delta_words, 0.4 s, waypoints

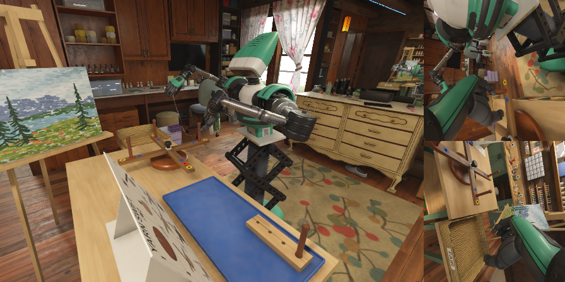R -265 257 1406, -47 87 18, -38 -1 -93, 53, tips 15 13 124, 21 80 126, 4 81 125, -12 81 122, -27 83 109. L -25 339 971, -52 83 21, -38 -1 -93, 23, tips 15 -21 125, 15 -73 125, 7 -43 74, -10 -40 66, -22 -39 60. Base. Camera 536, 0 39 92, 100 -1 0

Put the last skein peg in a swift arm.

R right 0 open 1t500500499m500500500r500500500l500499500 L right 42 down 4 near 148 ccw 12 tipright 1 open 1t500500500i500500500m500500500l500500500 B500500500
